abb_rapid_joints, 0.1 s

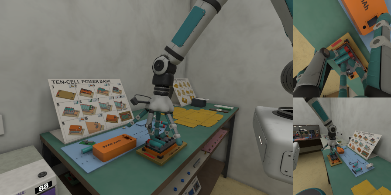R joints -6 16 129 13 34 92, 462 73 81, 1 13 -99, -13 -98 -13, 33, tips 0 -21 147, 111 -36 131, 14 22 148, -11 23 149, -112 -36 130. Torso joints 647. Base. Camera 221 526 305, 53 -83 -16, -84 -54 3
MoveAbsJ [-5.6,16.5,128.8,13.5,33.9,91.7], vmax, fine, tool0;
g_MoveTo 33.1;
Set_thumb [0.0,-21.5,147.0];
Set_index [111.2,-36.1,130.7];
Set_middle [13.7,22.3,148.3];
Set_ring [-11.2,23.4,148.5];
Set_little [-112.1,-36.3,129.7];
Set_torso [646.6];
Set_base [0.0,0.0,0.0];

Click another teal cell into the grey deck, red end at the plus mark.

MoveAbsJ [-1.1,17.7,126.3,10.0,35.4,87.4], vmax, fine, tool0;
g_MoveTo 30.4;
Set_thumb [0.0,-22.0,146.8];
Set_index [113.5,-36.8,128.4];
Set_middle [13.1,19.0,147.2];
Set_ring [-12.3,19.7,147.5];
Set_little [-111.8,-36.0,129.8];
